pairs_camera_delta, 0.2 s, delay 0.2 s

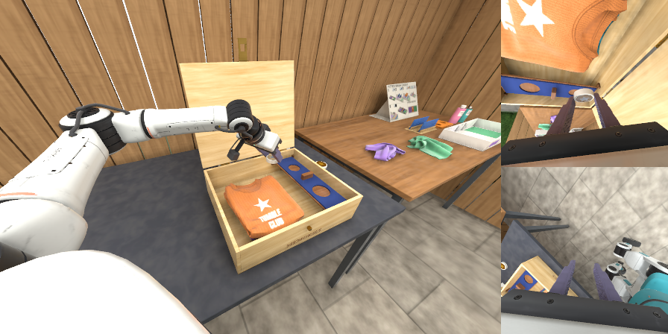R 336 197 169, -4 65 76, -46 66 -59, 46. L 83 -41 621, 42 31 85, -78 -36 52, 46. Base. Head 35 35. Camera 1300, 0 -82 -57

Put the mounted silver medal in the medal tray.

R: position x=+0 y=+0 z=+0 rotation rx=+0.0 ry=-0.1 rz=+0.0 | L: position x=+68 y=-3 z=+46 rotation rx=+1.6 ry=+4.9 rz=+1.5 grip=-6 | base forward=+0 left=+0 turn_left=+0.0
